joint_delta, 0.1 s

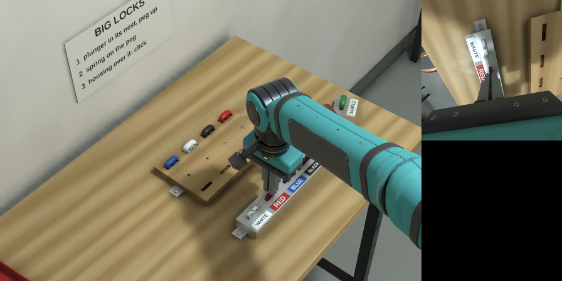R joints -1 -7 118 0 69 67, 566 7 55, 0 0 -100, 92 40 0, 3. Camera -210 479 1141, 63 -28 -72, -43 -90 -3

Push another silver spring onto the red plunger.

R500500503500497500497
